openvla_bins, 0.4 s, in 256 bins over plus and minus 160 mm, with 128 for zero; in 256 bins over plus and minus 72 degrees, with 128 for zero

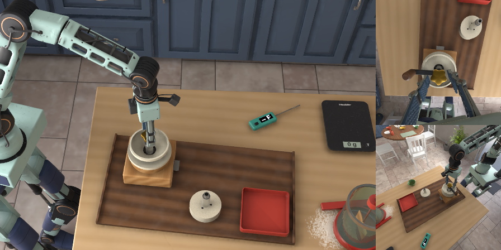R -121 24 1755, -2 58 81, 25 79 -56, 55. Camera 2551, 2 -59 -81

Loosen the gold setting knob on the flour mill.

128 128 128 128 128 129 61
